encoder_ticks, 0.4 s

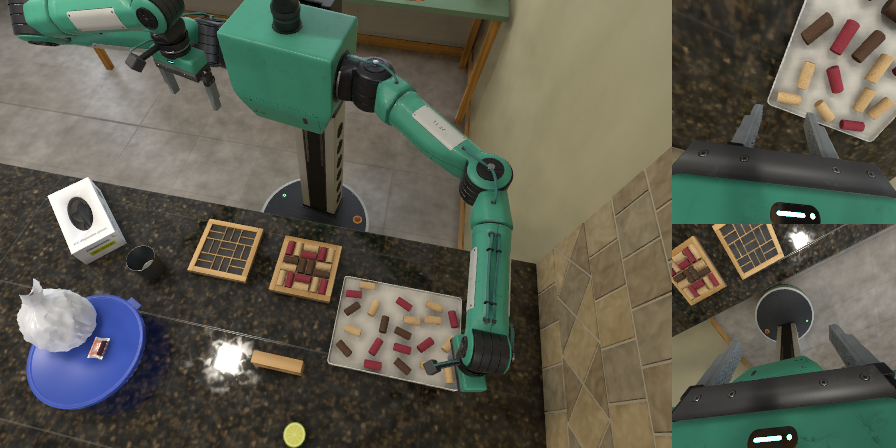R joints 123 34 -75 118 -49 104 -81, 354 -98 435, 0 0 -100, -10 -99 0, 110. L joints 93 60 -100 52 95 -83 -77, 656 668 116, 2 1 -100, -93 -36 -2, 53. Torso joints 707. Base. Camera 886 454 1049, -47 -17 -87, -36 93 0
3443,2433,1199,3393,1489,3230,1131,110,3104,2732,906,2636,3134,1102,1167,53,707,0,0,2048

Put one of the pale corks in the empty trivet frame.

3443,2433,1199,3393,1489,3230,1131,110,3069,2745,887,2659,3152,1154,1173,53,707,0,0,2048
